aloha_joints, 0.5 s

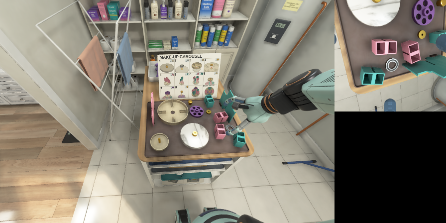R joints 28 -9 130 36 42 -19, 363 -94 1100, 39 19 -90, 79 -57 22, 124, tips 0 -76 146, 58 33 147, -58 33 147. Torso joints 286. Base. Camera 49 205 1533, 64 -4 -76, -6 -100 0
[0.492, -0.148, 2.262, 0.632, 0.741, -0.339, 0.87, 0.000, -0.076, 0.146, 0.058, 0.033, 0.147, -0.058, 0.033, 0.147, 0.286, 0.000, 0.000, 0.000]

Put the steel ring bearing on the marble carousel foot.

[0.321, -0.018, 2.146, 0.150, 0.518, -0.060, 0.60, 0.000, -0.057, 0.147, 0.039, 0.022, 0.147, -0.039, 0.022, 0.147, 0.286, 0.000, 0.000, 0.000]
